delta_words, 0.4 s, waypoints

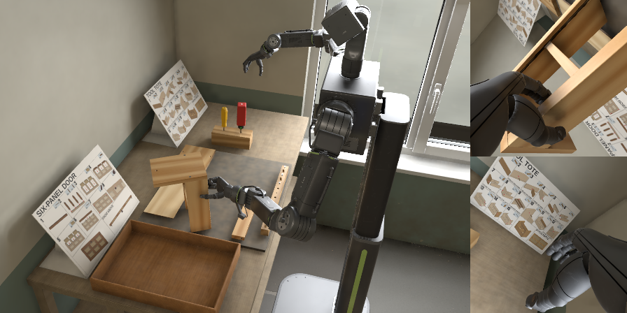R 101 1002 2088, -4 100 0, -92 -4 38, 62, tips 12 2 105, 17 76 105, 4 77 105, -10 77 102, -23 78 90. L -105 1114 1321, -97 0 -24, 24 0 -97, 33, tips 13 -16 104, 20 -62 106, 6 -63 105, -8 -34 55, -18 -33 50. Base. Camera 2134, 1 58 81, 100 -2 0

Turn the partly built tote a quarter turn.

R right 0 open 1t500500500i500500500m500501500r500500500l500500501 L right 0 close 17t500492500i500511500m500509500r500500500l500500500 B500500500
